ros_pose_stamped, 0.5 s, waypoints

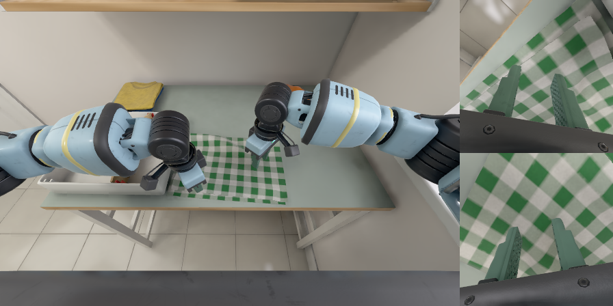R 515 -94 837, 0 1 -100, -73 68 0, 36. L 437 98 837, 8 -5 -100, 86 52 5, 35. Base. Head 0 52. Camera 198 0 1277, 61 0 -79, 0 -100 0
right_pose: {position: {x: 0.5152, y: -0.0938, z: 0.8368}, orientation: {x: -0.398, y: 0.917, z: 0.002, w: 0.003}}
right_gripper: {position: 0.0356}
left_pose: {position: {x: 0.4367, y: 0.0982, z: 0.8372}, orientation: {x: 0.492, y: 0.869, z: -0.002, w: 0.050}}
left_gripper: {position: 0.0354}
base: {forward: 0.0000, left: 0.0000, turn_left: 0.000}
head: {pan: 0.000, tilt: 0.909}

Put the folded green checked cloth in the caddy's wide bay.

right_pose: {position: {x: 0.5999, y: -0.0379, z: 0.8385}, orientation: {x: -0.104, y: 0.994, z: -0.001, w: 0.016}}
right_gripper: {position: 0.0402}
left_pose: {position: {x: 0.4199, y: 0.0408, z: 0.8412}, orientation: {x: 0.200, y: 0.976, z: -0.007, w: 0.087}}
left_gripper: {position: 0.0399}
